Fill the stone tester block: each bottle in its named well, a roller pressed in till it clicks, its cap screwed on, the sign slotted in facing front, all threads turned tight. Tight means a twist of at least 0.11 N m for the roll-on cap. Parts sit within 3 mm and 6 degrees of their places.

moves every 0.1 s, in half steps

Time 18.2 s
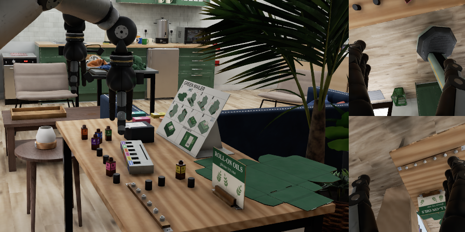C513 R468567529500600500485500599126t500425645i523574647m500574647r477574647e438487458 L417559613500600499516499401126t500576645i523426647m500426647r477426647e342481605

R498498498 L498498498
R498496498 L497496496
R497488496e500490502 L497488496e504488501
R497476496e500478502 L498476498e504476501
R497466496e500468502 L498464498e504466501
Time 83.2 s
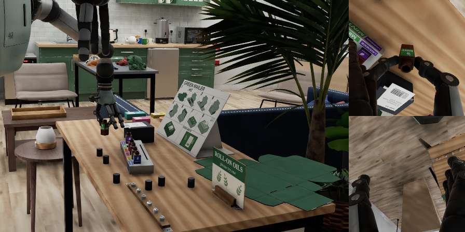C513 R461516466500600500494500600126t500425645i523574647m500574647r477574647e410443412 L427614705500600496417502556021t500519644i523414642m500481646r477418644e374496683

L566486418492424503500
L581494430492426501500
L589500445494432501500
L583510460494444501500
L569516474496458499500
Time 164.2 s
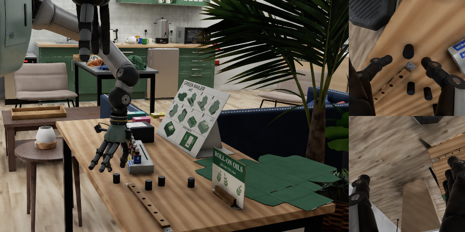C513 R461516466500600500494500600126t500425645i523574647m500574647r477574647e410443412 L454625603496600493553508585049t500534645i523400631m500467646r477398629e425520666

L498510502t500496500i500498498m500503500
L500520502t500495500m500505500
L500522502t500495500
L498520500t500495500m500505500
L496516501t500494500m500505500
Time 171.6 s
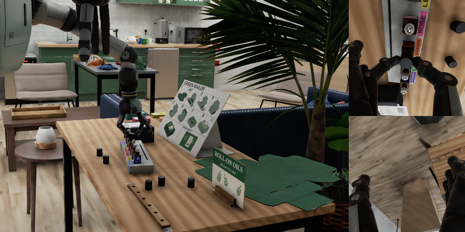C513 R461516466500600500494500600126t500425645i523574647m500574647r477574647e410443412 L460615670506600503403507477017t500518644i523422645m500483646r477422645e393505681

L496500503498516500500
L496500503498536498500
L496500503498568498500
L496502503500598500500
L498502502500610500500
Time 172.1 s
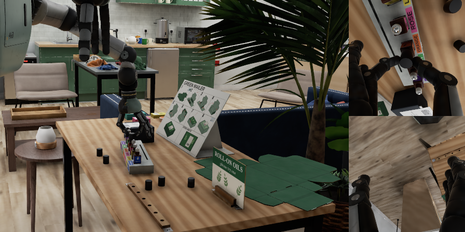C513 R461516466500600500494500600126t500425645i523574647m500574647r477574647e410443412 L460615670507600499401508515017t500517644i523422645m500482646r477422645e392504682

L500500500500614500500
L500502500500614500500
L500502500500614502500
L500500500500614502500e524502495
L500502500500612500500
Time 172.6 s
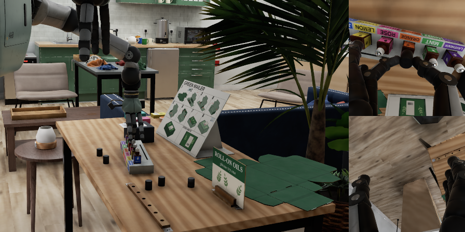C513 R461516466500600500494500600126t500425645i523574647m500574647r477574647e410443412 L460615670502600492477508597017t500517644i523422645m500482646r477422645e395505681

L500502498500612500500
L500502498502614500500
L500502498502614500500
L499502496500614502500e527498492
L497502496500614502500
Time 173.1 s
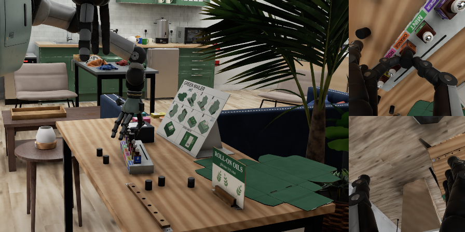C513 R461516466500600500494500600126t500425645i523574647m500574647r477574647e410443412 L461615670494600494574508567017t500517644i523422645m500483646r477422645e401505679

L497502496500614500500
L497502496500612500500
L497502496502614500500
L495502497502614500500e510490499
L495502497500612502500
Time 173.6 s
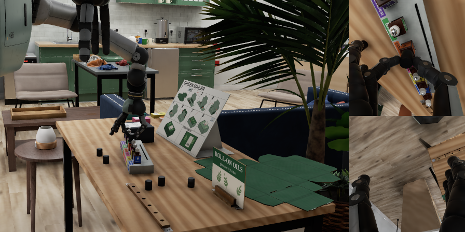C513 R461516466500600500494500600126t500425645i523574647m500574647r477574647e410443412 L461615670493600502594507467017t500517644i523422645m500483646r477422645e404504679

L495502497500614502500
L495502497500614500500
L494502499500614500500
L494502499502606500500
L494502499502568500500
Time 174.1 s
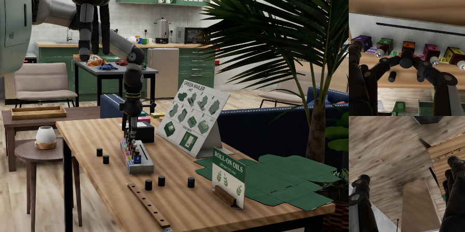C513 R461516466500600500494500600126t500425645i523574647m500574647r477574647e410443412 L461615670499600508517508402017t500517644i523422645m500482646r477422645e401503680

L496502499500532500500
hold
L496500501500502500500
Lt500485494m500525488
hold
Lt500488496m500520492
Lt500496499m500507498
